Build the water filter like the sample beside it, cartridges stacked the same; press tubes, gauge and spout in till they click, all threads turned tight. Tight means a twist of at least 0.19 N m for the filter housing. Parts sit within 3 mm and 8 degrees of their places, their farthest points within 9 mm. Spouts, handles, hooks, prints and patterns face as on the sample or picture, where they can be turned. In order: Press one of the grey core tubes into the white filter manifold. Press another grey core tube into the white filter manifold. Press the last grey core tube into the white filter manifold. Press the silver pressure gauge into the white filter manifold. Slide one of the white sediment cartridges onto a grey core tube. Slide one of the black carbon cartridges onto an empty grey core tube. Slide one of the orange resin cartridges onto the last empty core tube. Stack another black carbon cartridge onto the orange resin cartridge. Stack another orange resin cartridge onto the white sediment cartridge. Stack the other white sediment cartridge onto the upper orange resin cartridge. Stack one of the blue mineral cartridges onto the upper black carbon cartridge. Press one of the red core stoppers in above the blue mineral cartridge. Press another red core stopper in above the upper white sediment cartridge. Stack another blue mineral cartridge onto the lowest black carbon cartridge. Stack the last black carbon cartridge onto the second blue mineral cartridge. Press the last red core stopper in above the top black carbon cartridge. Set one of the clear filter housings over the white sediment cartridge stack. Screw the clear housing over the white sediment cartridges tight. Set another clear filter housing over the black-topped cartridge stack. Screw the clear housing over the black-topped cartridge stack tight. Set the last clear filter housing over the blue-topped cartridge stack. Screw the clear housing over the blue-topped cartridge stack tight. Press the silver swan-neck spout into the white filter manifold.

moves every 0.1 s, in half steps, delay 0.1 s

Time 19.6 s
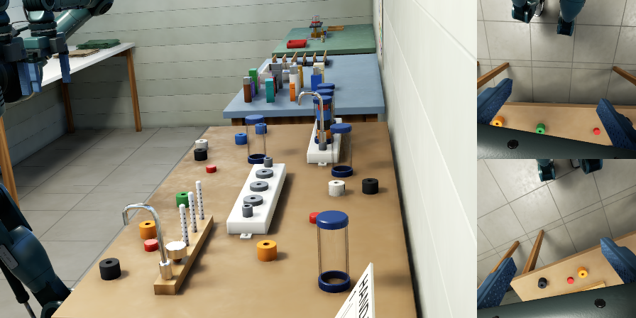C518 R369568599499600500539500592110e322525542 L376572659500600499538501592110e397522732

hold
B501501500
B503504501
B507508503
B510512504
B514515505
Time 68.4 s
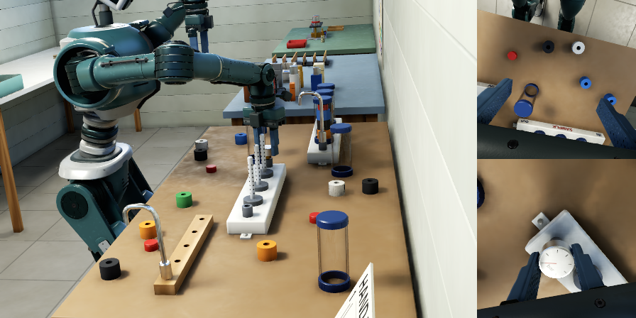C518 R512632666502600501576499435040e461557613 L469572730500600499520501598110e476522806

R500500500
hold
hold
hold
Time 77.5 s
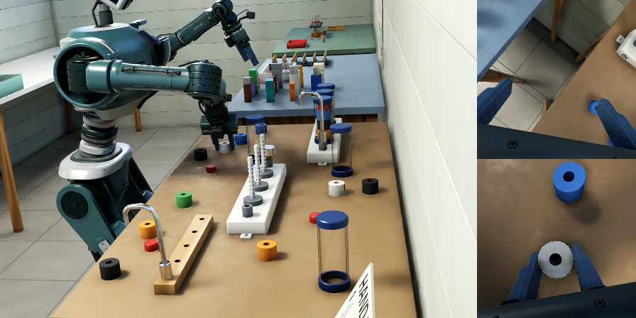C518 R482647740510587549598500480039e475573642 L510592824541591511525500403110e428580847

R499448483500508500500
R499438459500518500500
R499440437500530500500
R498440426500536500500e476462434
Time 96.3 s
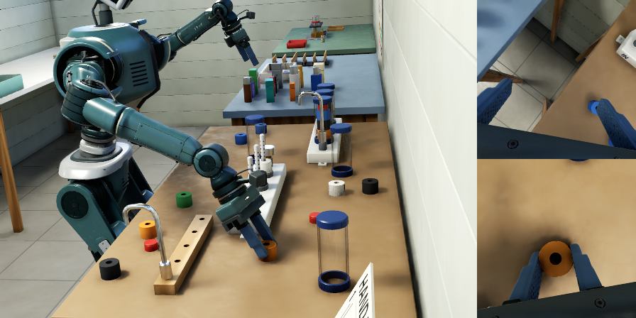C518 R504647546545586477455500411036e415569583 L510592824541591511525500403110e428579847

R493446525
R485436550
R478442575
R477444587
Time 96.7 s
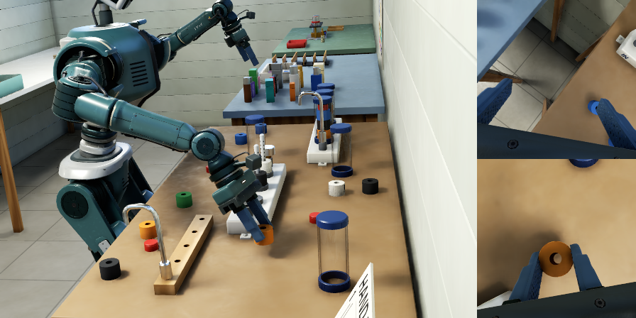C518 R502636554545586477455500411036e405566582 L510592824541591511525500403110e428579847

R478444588
R476446589503498501500
R477446591
R477446591501500502500
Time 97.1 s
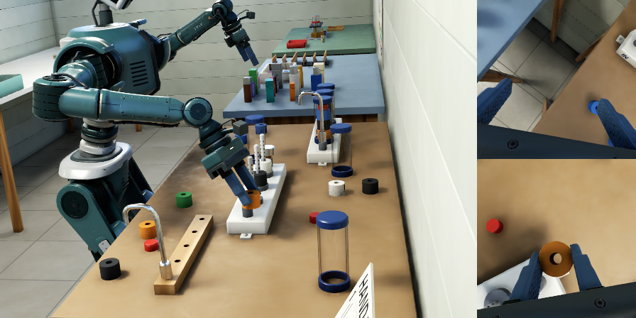C518 R496622575546586477455500411036e397565581 L510592824541591511525500403110e428579847

R476446589
R477446587
R478446584
R482458569
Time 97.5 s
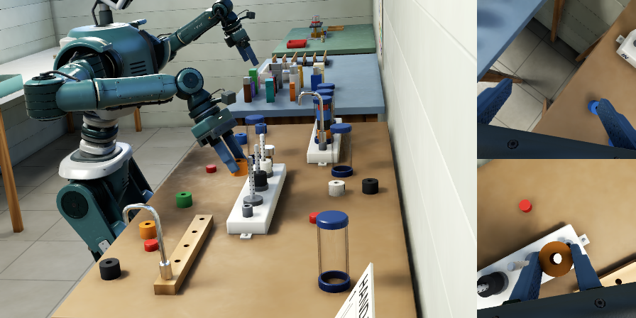C518 R492612592545586477454500411036e396564581 L510592824541591511525500403110e428579847

R487472549
R494486527
hold
hold
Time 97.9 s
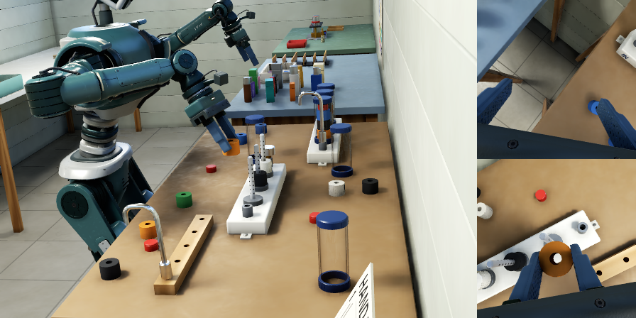C518 R490606601545586477454500411036e397563581 L510592824541591511525500403110e428579847

hold
R522500499
R542500497
R549504496
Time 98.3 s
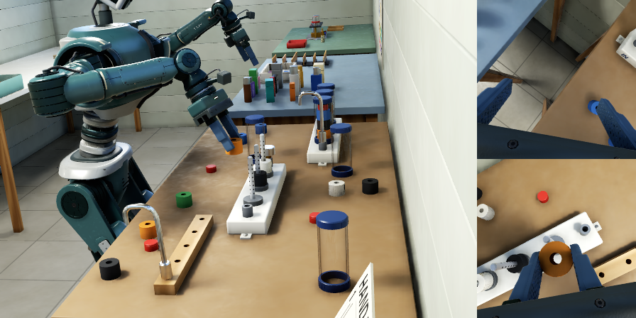C518 R494606600545586477454500411036e401562581 L510592824541591511525500403110e428579847

R540510498
R523516498
R509522500
R500534500
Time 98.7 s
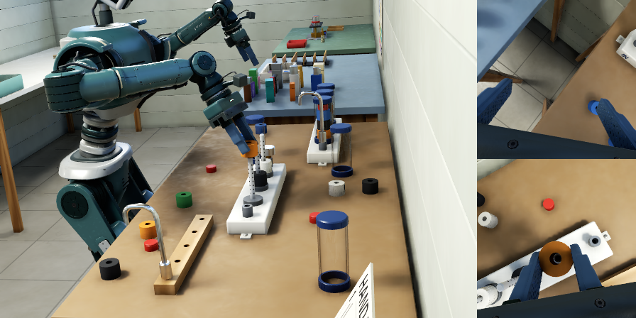C518 R500610600545586477455500411036e407562582 L510592824541591511525500403110e428579847

R500548500
R500564500
R500576500
R500576500
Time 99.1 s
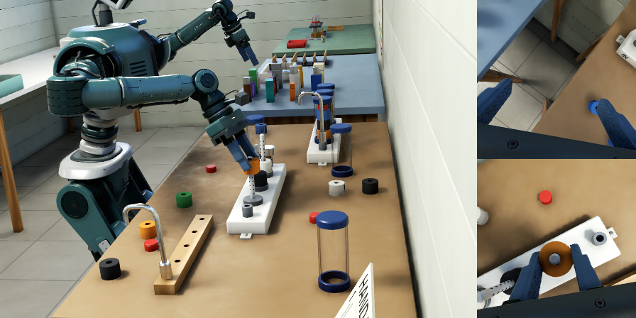C518 R500623600545586477455500411036e407565582 L510592824541591511525500403110e428579847

R500572500
R500554500e511506500
R500536500e509500500
R500514500
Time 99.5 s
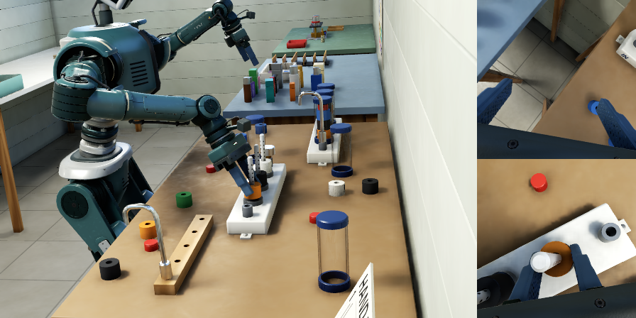C518 R500635600545586477455500411036e410567582 L510592824541591511525500403110e428579847

hold
hold
R499504498501500502521
R499500498
hold
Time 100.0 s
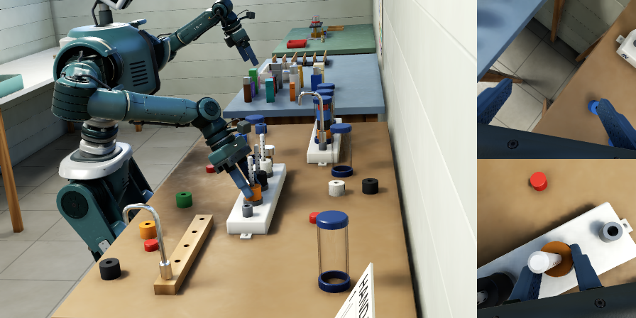C518 R500635600545586477455500411042e410567582 L510592824541591511525500403110e428579847

hold
hold
hold
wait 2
R485476506
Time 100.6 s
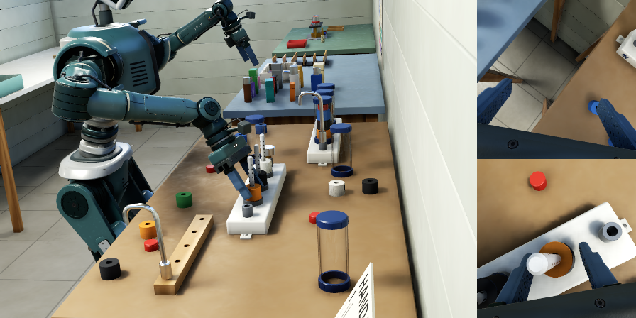C518 R500635600545587477455500411057e410566582 L510592824541591511525500403110e428579847

R469454509
R448448492502508504500
R431460467506516508503
R421480445507520512500
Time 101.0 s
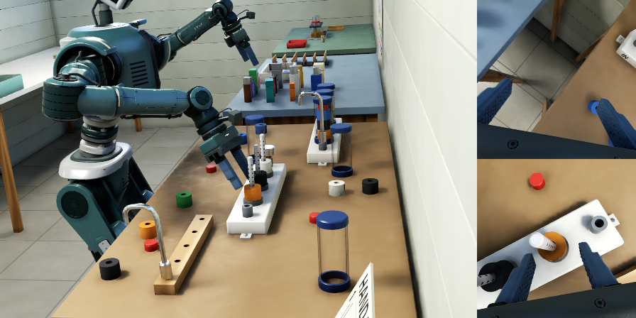C518 R489625598541588476449500414059e398566581 L510592824541591511525500403110e428579847

R419496431508524514500
R419502426511526515500
R419504426511526515503
R422506427510524513500
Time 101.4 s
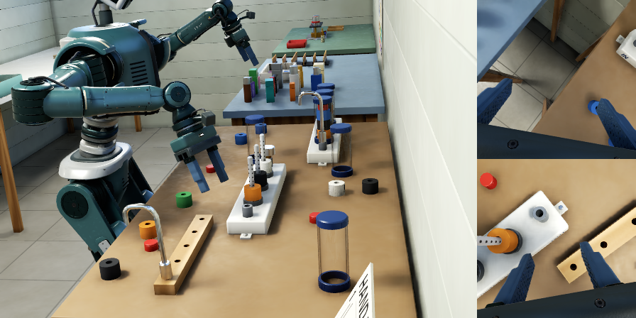C518 R474624584529593477436500423063e383567583 L510592824541591511525500403110e428579847

R421506425512526512500
R420510428512526512500e453510516
R423514429514524511503e461514515
R423520429514524511500
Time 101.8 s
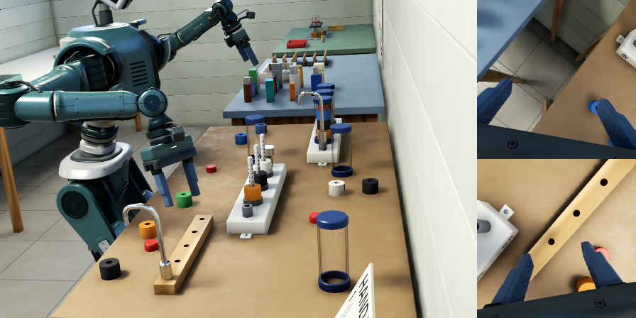C518 R454627567515597482421501438066e372569587 L510592824541591511525500403110e428579847

R423524429513526510500
R424524431513526510500
R424524431513526510503
R425524433515524509500e495504502
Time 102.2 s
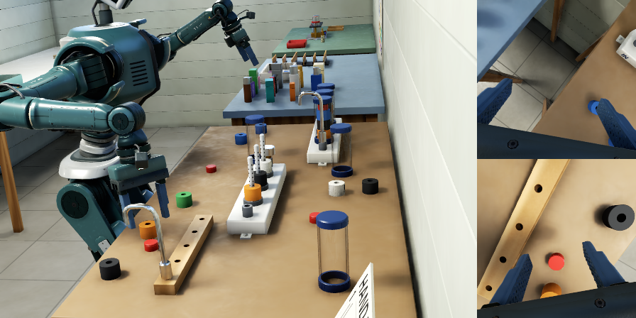C518 R439631553506599490412500453069e367569589 L510592824541591511525500403110e428579847

R428524436514522507500e500506500
R444518448511518504500e504504498
R460514463508514503500
R480508480503508503500
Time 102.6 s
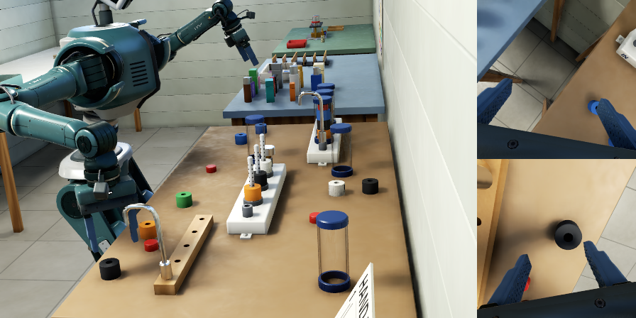C518 R425635541501600499406501467069e367570589 L510592824541591511525500403110e428579847

R493502494
hold
hold
R502528499500500500487
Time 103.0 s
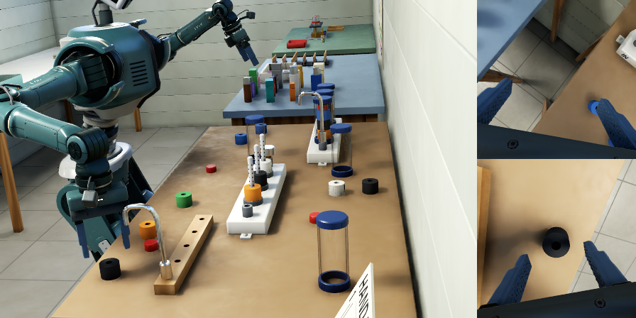C518 R423636540500600500405500469069e367570588 L510592824541591511525500403110e428579847

R502554499500500500485
R502554499
R500540500
R500522500
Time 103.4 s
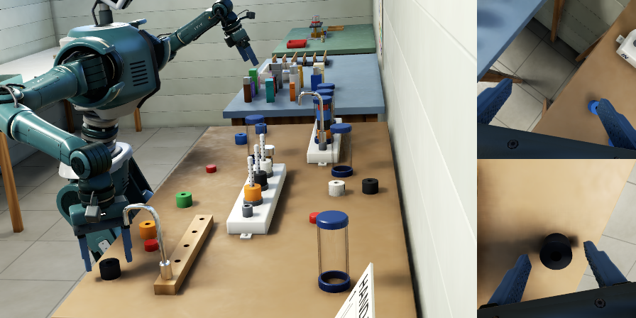C518 R423645540500600500405500469069e370570587 L510592824541591511525500403110e428579847

hold
hold
R500500500500500500478
hold
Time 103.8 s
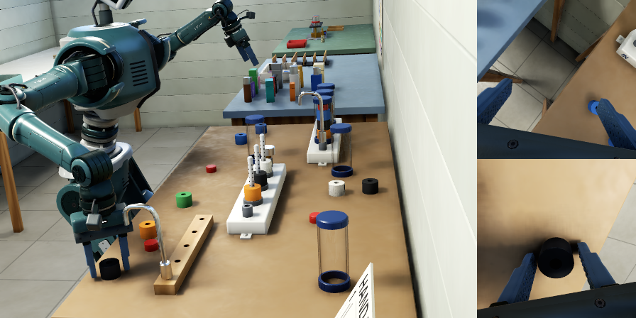C518 R423647540500600500405500469045e370569587 L510592824541591511525500403110e428579847

hold
hold
hold
hold
R505472507500498500490
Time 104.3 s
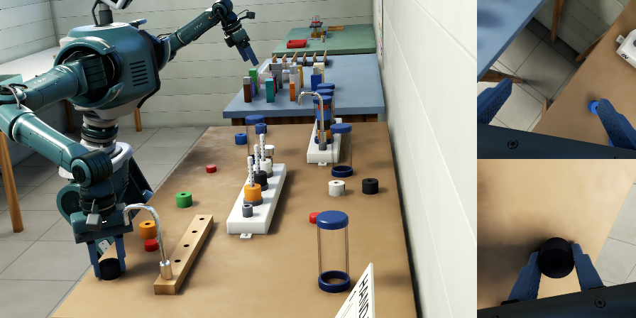C518 R423647540500600500405500469039e370569587 L510592824541591511525500403110e428579847

R513444519500494500500
R527432541500486500500e484506507
R540434561500480500500e489508505
R548434569500478500500
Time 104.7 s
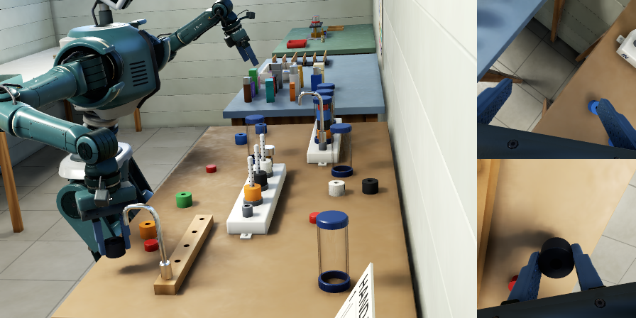C518 R430632550500600499409500458038e367570589 L510592824541591511525500403110e428580847

R546436569500476500500
R547436571500476500500
R549436572503476501500
R551438571503476501500
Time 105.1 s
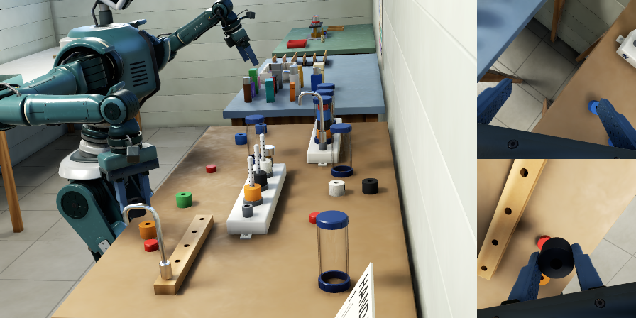C518 R441618565500600500418500443038e369569588 L510592824541591511525500403110e428579847

R557440571500476500500
R565448568500476500500
R574458564502474499500
R584472557500474500500
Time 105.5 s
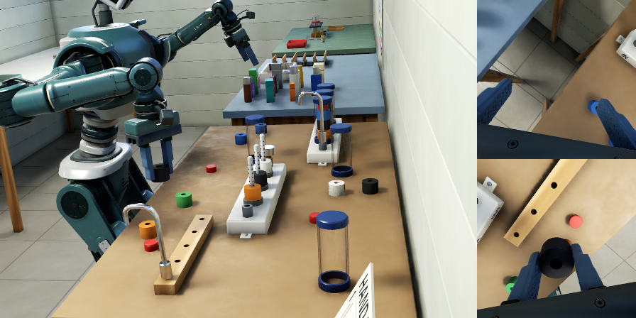C518 R454609577500600500429500430038e380567584 L510592824541591511525500403110e428579847

R591482552500476500500
R595492548500478500500
R598498544500476500500e597480497
R596500541500476500500e598476505
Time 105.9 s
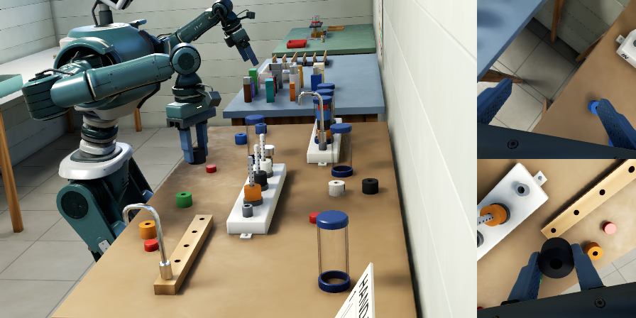C518 R474607588499600500442500418038e401563581 L510592824541591511525500403110e428579847

R592498540499478498500
R575498532499484498500
R552500523500488500500
R527500512
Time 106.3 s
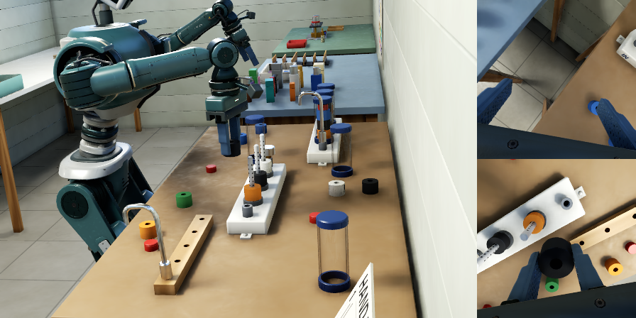C518 R492607596499600500454500411038e418560584 L510592824541591511525500403110e428579847

R508500503499498498500
hold
hold
hold
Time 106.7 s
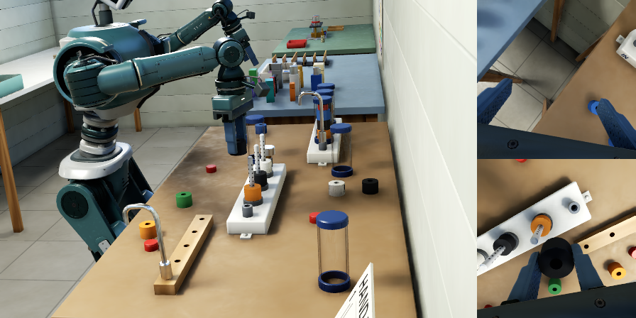C518 R492607596500600500455500411038e418560584 L510592824541591511525500403110e428579847

R516500512
R532502523
R535508524
R524516516
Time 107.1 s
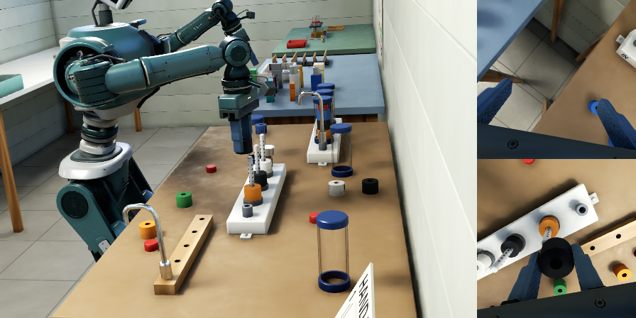C518 R498608600500600500455500411038e424559586 L510592824541591511525500403110e428579847

R512520508
R503524503
R500538500
R500554500
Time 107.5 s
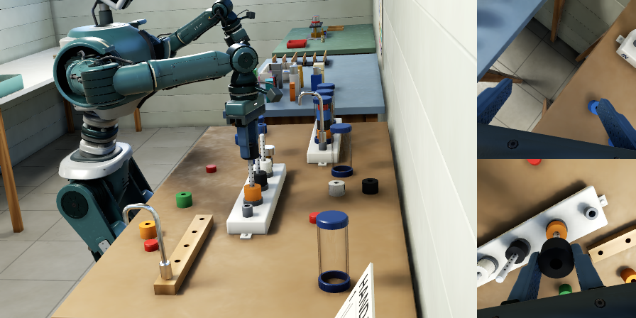C518 R499613601500600500455500411038e425561586 L510592824541591511525500403110e428579847

R501568497
R501566497
R501550497
R501534497
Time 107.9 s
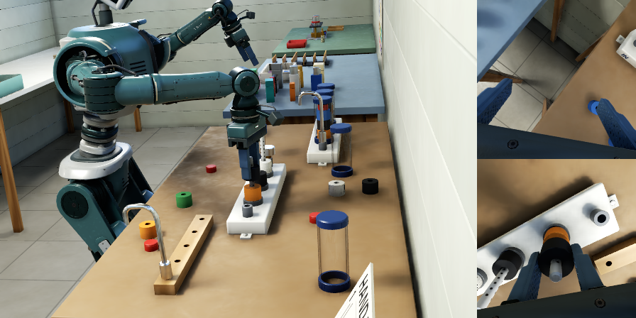C518 R498626601499600500455500411038e425565586 L510592824541591511525500403110e428579847

R501518497
hold
hold
hold
R501500497500500500519
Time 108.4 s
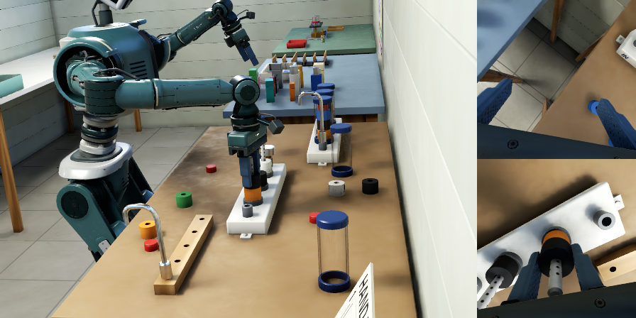C518 R498629601500600500455500411038e425566586 L510592824541591511525500403110e428579847

hold
R502500499
hold
hold
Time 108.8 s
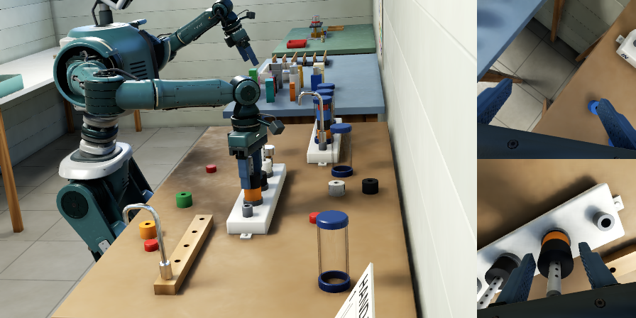C518 R499629600500600500455500411057e426566586 L510592824541591511525500403110e428579847

hold
R473500514
R445500524500500500503e456494484
R420500526e432496480
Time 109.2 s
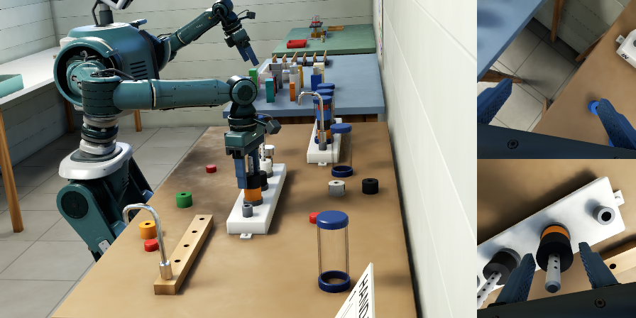C518 R493629603500600500455500411060e421566584 L510592824541591511525500403110e428579847

R403502523e415500481
R397502510e403504484
R396500498502500499504e398504492
R395502485
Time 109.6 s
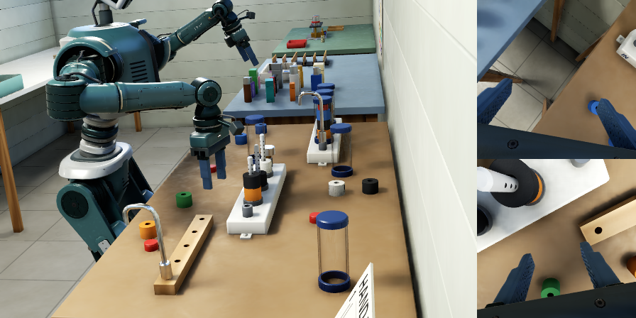C518 R468629605501600500455500411064e400566581 L510592824541591511525500403110e428579847

R399504474501500502500
R404508461
R408514451500500500505
R419522440e404504531
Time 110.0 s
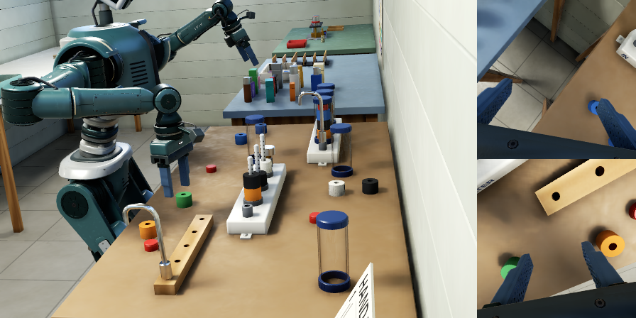C518 R448631596501600500455500411069e376566585 L510592824541591511525500403110e428579847

R432526434e425506529 Le502504499
R452524440e452504521
R470518456
R483512477
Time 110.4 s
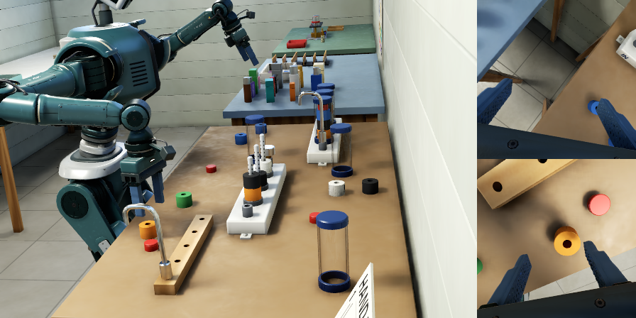C518 R438636585500600500455500411069e364567590 L510592824541591511525500403110e428580847

R494504492
hold
hold
R500528500500500500487
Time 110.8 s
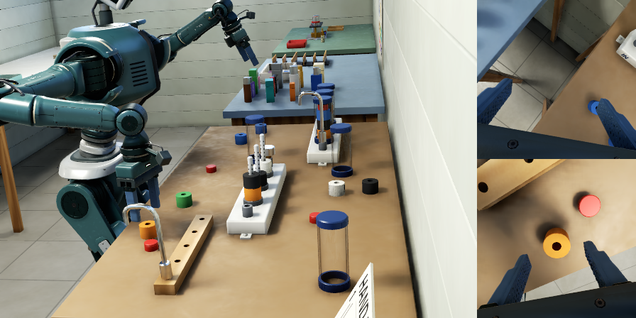C518 R438636584500600500455500411069e364567590 L510592824541591511525500403110e428580847

R500554500500500500485
R502554499
R502540499
R500520500
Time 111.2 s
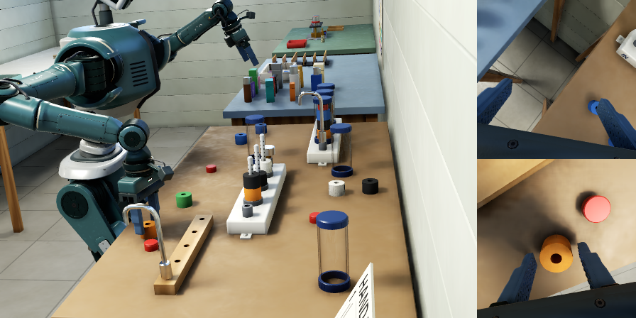C518 R438646584500600500455500411054e367566588 L510592824541591511525500403110e428580847

hold
R500500500
R500500500500500500478
hold
hold
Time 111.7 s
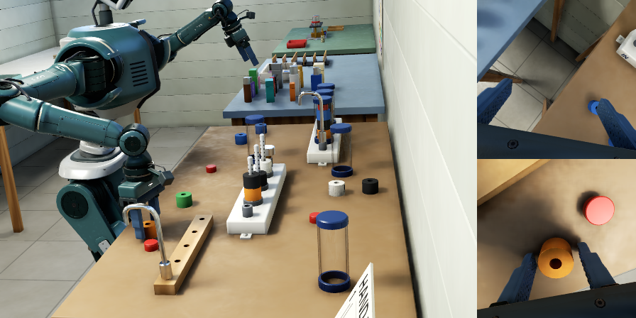C518 R437647584500600500455500411046e367566588 L510592824541591511525500403110e428580847

hold
hold
hold
hold
R500500500500500500494
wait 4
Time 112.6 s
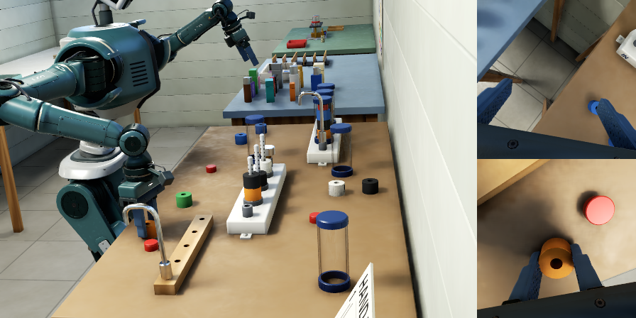C518 R437647584500600500455500411037e367566588 L510592824541591511525500403110e428580847

R510474509
R522448521500498500500
R544446540500494500500
R563454560501492502500
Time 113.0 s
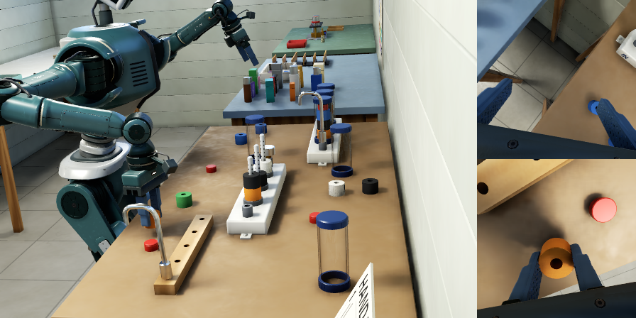C518 R445638591500600500457500410037e370566587 L510592824541591511525500403110e428580847

R574458568501492502500
R574458570500490500500
R574458570500490500500
R574460568500492500500
